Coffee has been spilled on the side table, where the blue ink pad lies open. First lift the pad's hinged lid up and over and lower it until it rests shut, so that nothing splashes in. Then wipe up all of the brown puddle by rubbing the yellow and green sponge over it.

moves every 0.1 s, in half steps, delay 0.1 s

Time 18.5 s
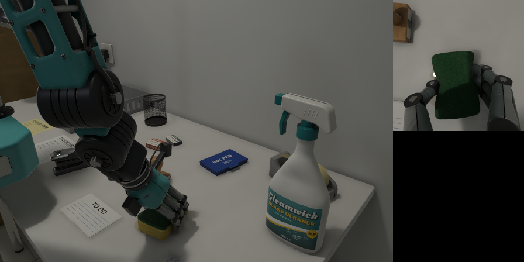C524 R488599367529589534587489453046t500468622i519527623m500528623r481528623

hold
R510486505
R524472506
R546464511
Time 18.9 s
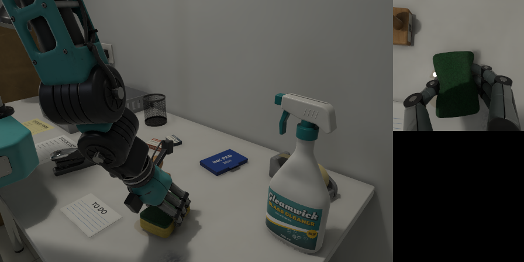C524 R489597367529589534587489453045t500468622i519527623m500528623r481529623

R571464515t500505500
R590474519
R599488522
R597500520t500506499
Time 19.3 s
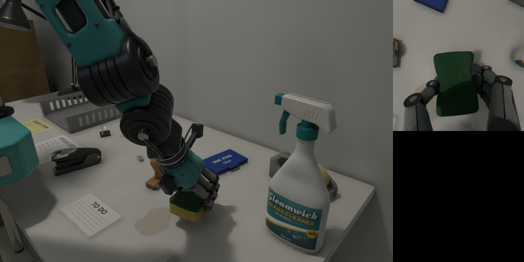C524 R506591370529589534588490453046t500468622i519527623m500528623r481529623

R587508517
R567518514
R548526510
R534530507
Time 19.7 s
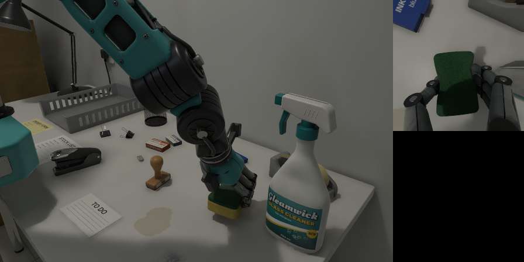C524 R523594374529590534588490453045t500468622i519527623m500528623r481529623

R523528504
R511516502t500505500
Rt500504500
Ri500498500m500498500r500497500
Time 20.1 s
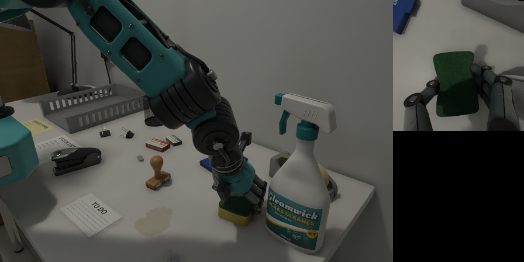C524 R527598374529589534588490453046t500468622i519527623m500528623r481529623

hold
Rt500506499m500497499
R500498500t500502500i500502500m500501500r500501500
Rt500494500i500510500m500509500r500508500
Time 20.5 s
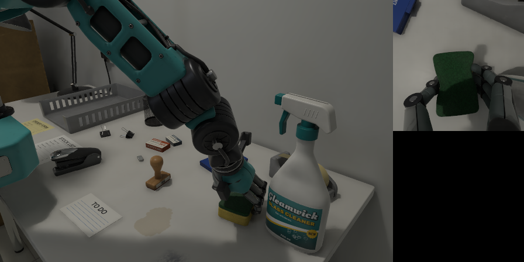C524 R527598374529589534588490453046t500467622i519527624m500529623r481530624

R500496500t500488500i500515500m500514500r500513500
R500494500t500488499i500514499m500513499r500512499
R500484500t500490499i500510499
R498474501t500495499i500504499m500504499r500504499
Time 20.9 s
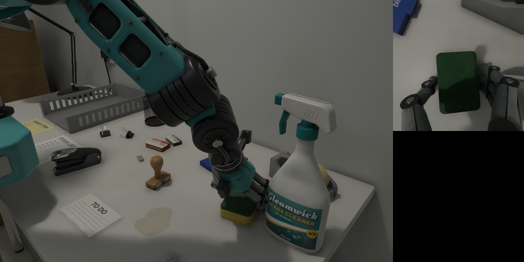C524 R527597374529589534588490453070t500457622i519541623m500542623r481542624

R496462501t500499500i500501500m500501500r500501500
R494452500
R483444500
R470438500
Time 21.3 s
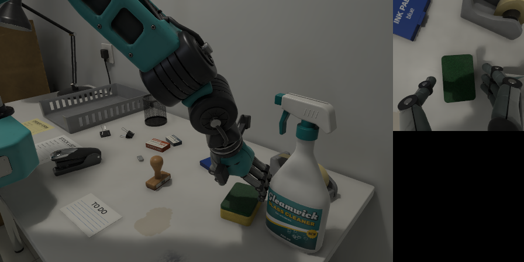C524 R526588375529589534588489453075t500455622i519544623m500544623r481544623

R462434501
R460436500
R468450501
R479468501
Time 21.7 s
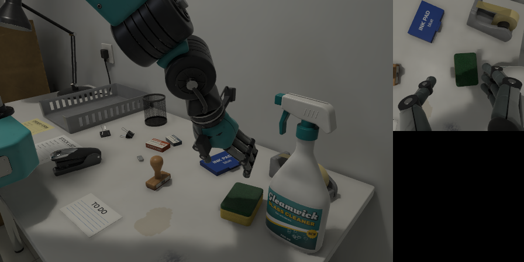C524 R518574375530589534587489453074t500455622i519544623m500544623r481544623

R489484500
hold
R500500500
hold
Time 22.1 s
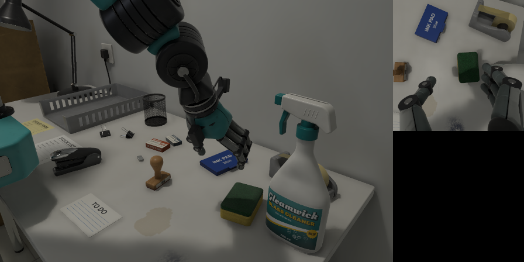C524 R516571375529589534588489453074t500455622i519544623m500544623r481544623

hold
hold
hold
hold
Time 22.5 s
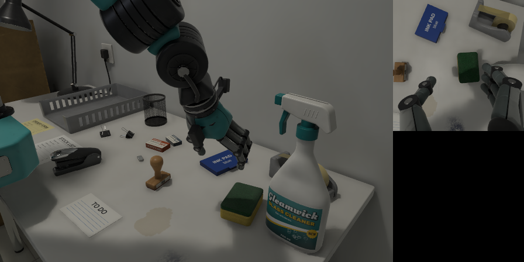C524 R516571375529589534588490453074t500455622i519544623m500544623r481544623

hold
hold
hold
hold
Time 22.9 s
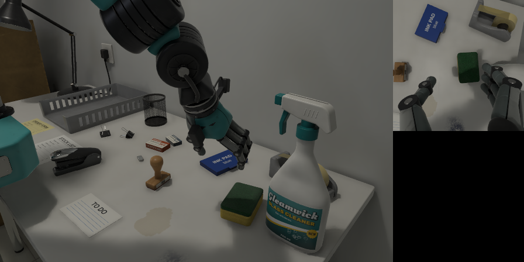C524 R516571375529589534588490453074t500455622i519544623m500544623r481544623

hold
hold
hold
hold
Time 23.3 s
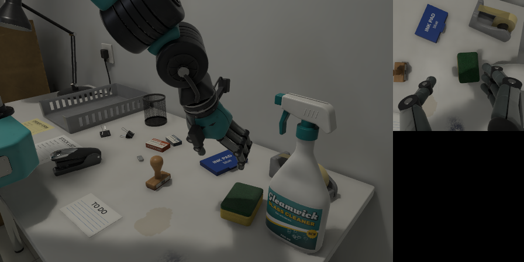C524 R516571375529589534588490453074t500455622i519544623m500544623r481544623

done
